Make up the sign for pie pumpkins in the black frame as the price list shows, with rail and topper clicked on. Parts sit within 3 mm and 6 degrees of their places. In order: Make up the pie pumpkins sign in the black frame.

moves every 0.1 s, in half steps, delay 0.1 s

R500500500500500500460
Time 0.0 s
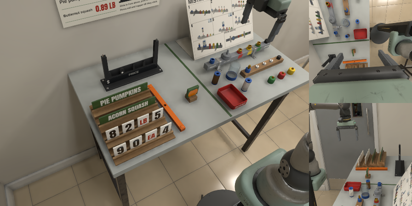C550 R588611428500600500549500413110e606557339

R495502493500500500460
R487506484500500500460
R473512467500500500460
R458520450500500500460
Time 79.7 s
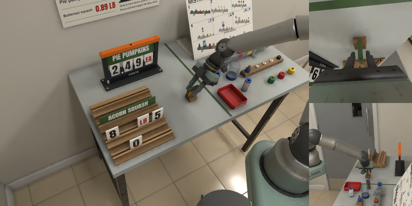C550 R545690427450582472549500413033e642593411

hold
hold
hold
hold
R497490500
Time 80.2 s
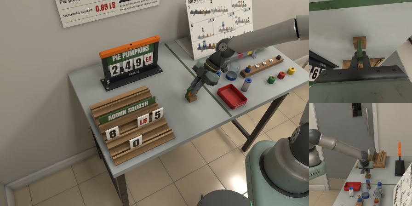C550 R545690427450582472549501413011e643593411

R493474502
R489450507e502478488
R484426510e500470484
R482412509500500500500e495460481
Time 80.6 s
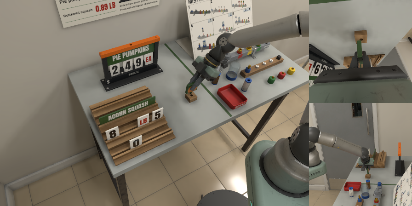C550 R543682428450582472549501413011e643590409

R478402511e491456480
R473402514
R466406516
R454412522
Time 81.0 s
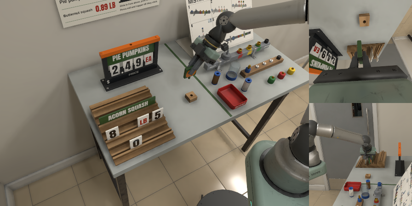C550 R538661431450582472549501413011e641580405

R443420525
R431434534
R421448539
R416464542
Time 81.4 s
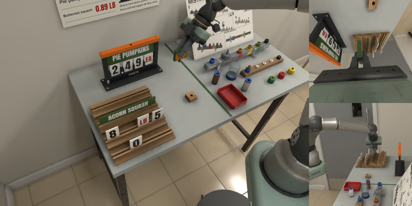C550 R524644437450582472549500413011e630576406

R412478544500502500500
R408490546e411538533
R405496546
R407500547
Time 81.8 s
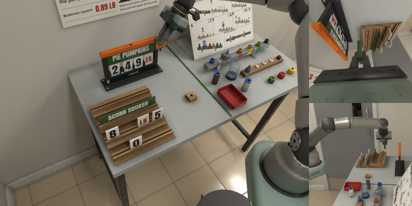C550 R505640447450582472549500413011e611581412

R408500546502502501500
R413502543
R421502539
R438504532
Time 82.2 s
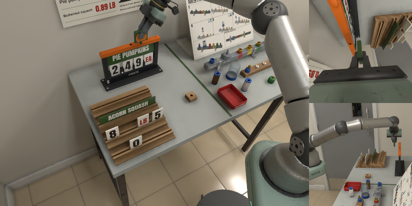C550 R485640457450582472549500413011e588591415

R454508524
R472514516
R486516507
R497512503
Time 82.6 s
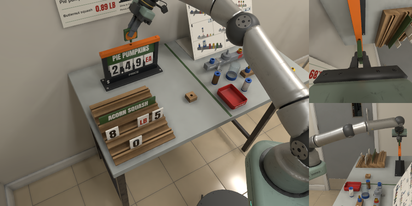C550 R476642461450582472548500412011e570601413

R500506503
R500504500
hold
hold
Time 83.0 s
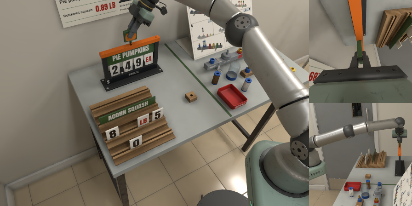C550 R476643461449582472548500412011e570602413

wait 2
R500502500
R500504500
R501506498
R501508498
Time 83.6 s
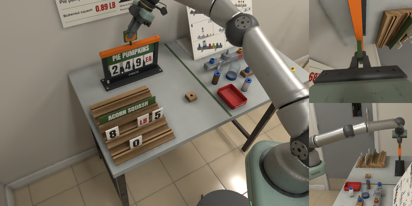C550 R476644461449582472548500412011e570602413

R500508500
R499508502
R500508500
R500508500
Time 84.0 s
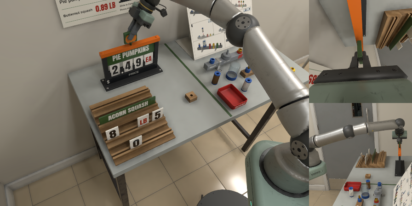C550 R476645461449582472548500412011e571602414

R502508501
R500508500
R500506500
hold
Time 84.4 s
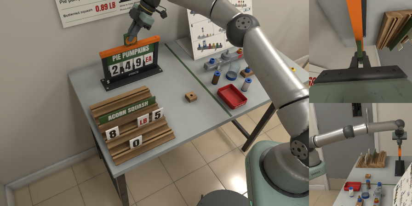C550 R476647461449582472548500412011e571602414

hold
hold
R500504500
R500508500
R500512500
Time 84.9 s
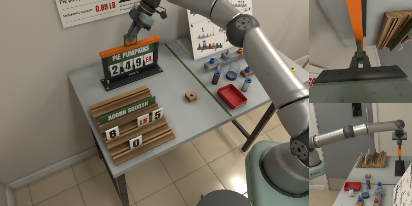C550 R476648461449582472548500412011e571603414

R500514500498500499500
R500518500
R500522500
R500524500
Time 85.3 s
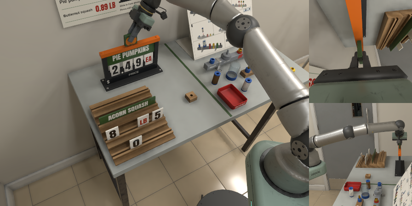C550 R476648461449581472548500412011e571603414

R500526500
R500526500
R500528500
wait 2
R500518500
R500508500
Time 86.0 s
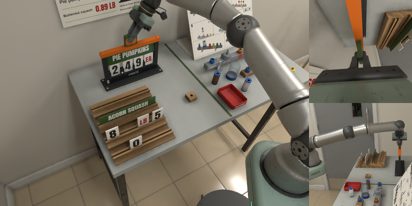C550 R476648461449581472548500412011e571603415

R500500500
R500492500
hold
hold
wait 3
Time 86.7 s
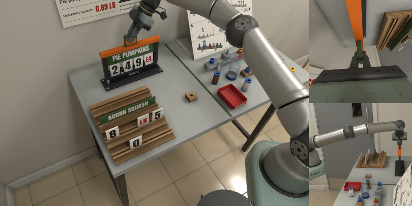C550 R476648461449582472548500412011e571603414

R500494500
R500498500500500500518
R500500500
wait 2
R501498498
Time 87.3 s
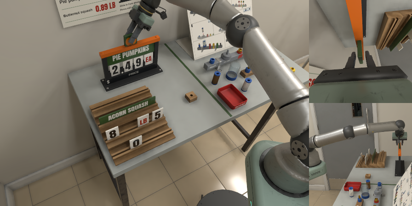C550 R476648461449582472548500412029e571603414

R501488498
R500472500
R503446497
R507428488
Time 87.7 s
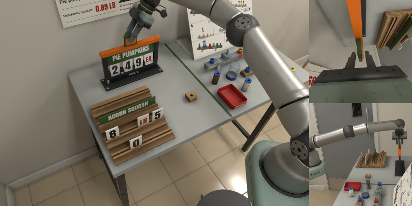C550 R476645461449582472548500412029e570602414

R519438464e551446501
R531458443
R543470429500500500540
R547476414500500500540
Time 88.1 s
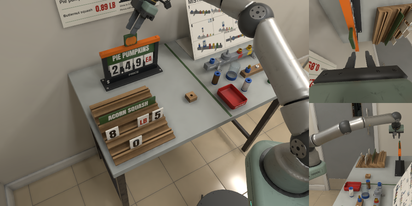C550 R480633454449582472548500412029e580591413

R548482410499500502540
R548484413497500500515
R541486425
R534488440
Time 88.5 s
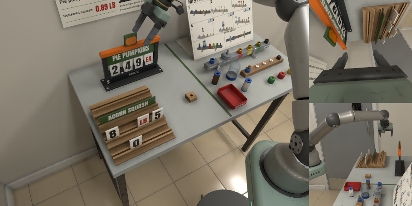C550 R491628435449582472548500412080e600575408

R526492456
R516494471e523488491
R507496482e514496496
R505498491
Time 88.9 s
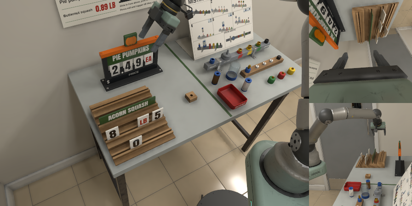C550 R496626425449581472548500412080e608568404

hold
R501500498
hold
hold
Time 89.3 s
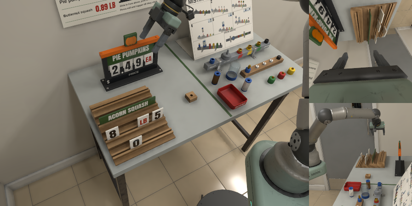C550 R497626424449581472548499412080e609568404

hold
hold
hold
hold
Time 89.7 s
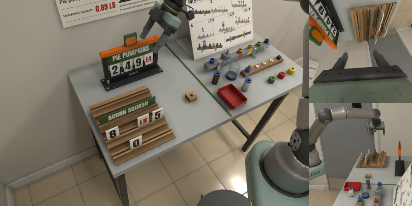C550 R497626424449581472548499412080e609568404

hold
hold
hold
hold
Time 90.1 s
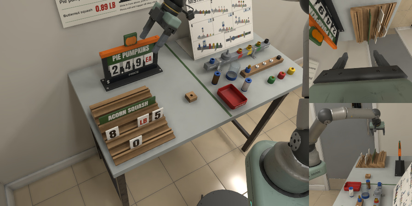C550 R497626424449581472548499412080e609568404

done
